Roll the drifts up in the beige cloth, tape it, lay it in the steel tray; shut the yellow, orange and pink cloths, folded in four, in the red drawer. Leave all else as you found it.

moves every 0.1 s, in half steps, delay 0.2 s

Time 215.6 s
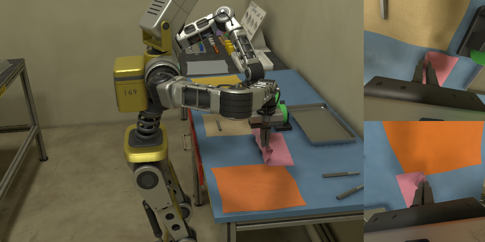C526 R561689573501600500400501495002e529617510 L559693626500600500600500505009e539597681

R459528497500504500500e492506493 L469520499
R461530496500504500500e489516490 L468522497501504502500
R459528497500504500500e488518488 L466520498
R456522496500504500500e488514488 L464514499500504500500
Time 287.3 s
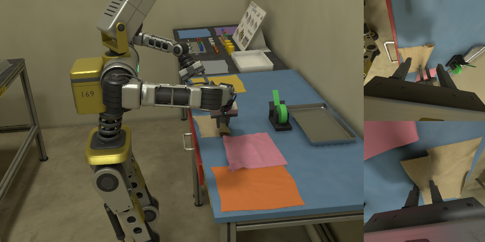C526 R531706652497591542400500493026e514634563 L513681691542582461590457506065e427625746

R500480500500500504500 L512494474501500484500
R500474500501500506500 L514490469501500479497
R500472500501500506500 L515488466501500478500
R500472500499500507500 L514488465501500478500
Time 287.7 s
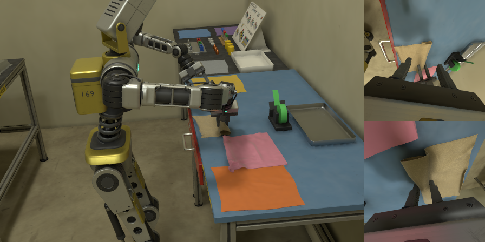C526 R531703652495591542400497493026e514633562 L515680687549578462586449506064e428624746

R501474497499500507500 L514490465502500477500
R501474497500500509500 L515490466502500477500
R503474496501500511500 L515488466501500478500
R502474495499500512500 L515486466501500478500
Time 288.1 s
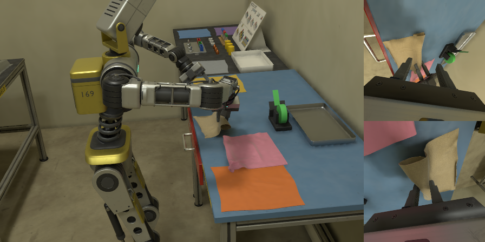C526 R531698652490591541401493493026e514631562 L518678680560571462578437505062e431624746

R500474496501500511500 L515488466502500477500
R501474497501500511500 L515490466502500477500
R501474497501500511500e501488502 L513492465501500478500
R501474497501500511500 L512494468502500475500e540506495
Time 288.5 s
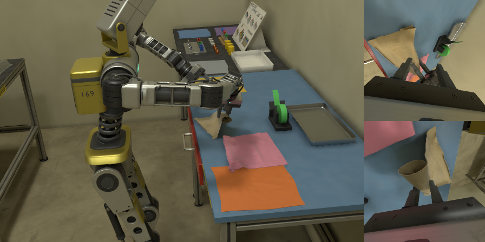C526 R532692651482589541402484493026e514631562 L522675672572559463564424504062e438625746

R501476493499500512500 L509500467502500475500e543508493
R504480489499500512500 L506506466502500475497
R506486484499500512500 L504510465502500475500
R506490480500500513500 L503510468502500475500
